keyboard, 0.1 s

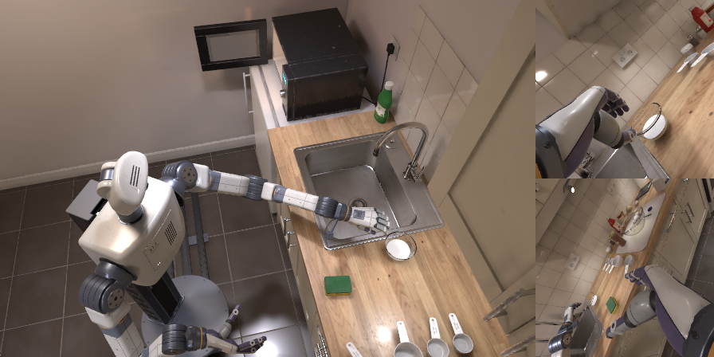R -90 1253 361, 71 16 68, 62 31 -72, 96, tips 15 -12 123, 21 106 124, 4 106 125, -13 107 122, -28 104 102. L 371 1372 724, 65 76 -7, -71 64 29, 36, tips 15 -21 124, 21 -73 125, 4 -72 125, -12 -73 122, -27 -75 109. Base. Camera 1497, -2 82 58, 100 3 0

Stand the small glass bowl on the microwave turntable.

L> d8 f11 s2
